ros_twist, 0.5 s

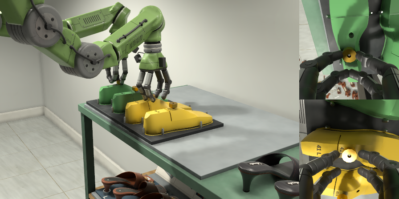R 568 -73 104, 0 -7 -100, 98 18 -1, 33, tips 19 -24 147, 18 24 147, -18 24 147, -18 -24 147. L 555 183 105, -8 1 -100, -10 -99 0, 19, tips 18 17 146, 18 -18 146, -18 -5 141, -18 5 142. Base. Camera -124 -1114 474, 52 80 -29, 84 -54 0

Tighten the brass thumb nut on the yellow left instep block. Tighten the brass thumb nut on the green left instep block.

right_twist: {linear: {x: 0.000, y: 0.000, z: 0.000}, angular: {x: 0.00, y: 0.00, z: 0.00}}
right_gripper: {position: 0.033}
right_thumb: {thumb_x: 0.000, thumb_y: 0.000, thumb_z: 0.000}
right_index: {index_x: 0.000, index_y: 0.000, index_z: 0.000}
right_middle: {middle_x: 0.000, middle_y: 0.000, middle_z: 0.000}
right_ring: {ring_x: 0.000, ring_y: 0.000, ring_z: 0.000}
left_twist: {linear: {x: 0.002, y: -0.008, z: 0.002}, angular: {x: -0.01, y: -0.01, z: 0.53}}
left_gripper: {position: 0.020}
left_thumb: {thumb_x: 0.000, thumb_y: 0.049, thumb_z: 0.022}
left_index: {index_x: 0.002, index_y: -0.075, index_z: 0.042}
left_middle: {middle_x: 0.000, middle_y: -0.040, middle_z: 0.021}
left_ring: {ring_x: 0.000, ring_y: 0.042, ring_z: 0.022}
cmd_vel: {linear: {x: 0.000, y: 0.000}, angular: {z: 0.000}}
